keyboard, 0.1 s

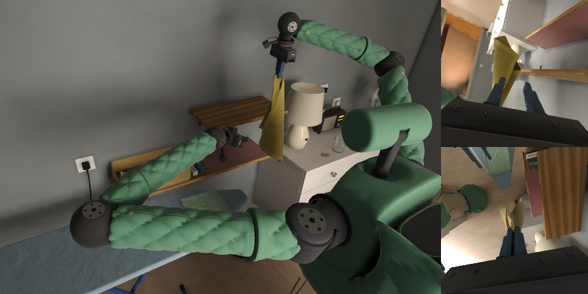R 268 377 1210, -4 100 8, -50 -8 86, 3. L 114 611 1059, 56 40 73, -79 0 61, 39. Base. Camera 975, 2 53 85, 100 -4 0

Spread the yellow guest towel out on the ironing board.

R> x3
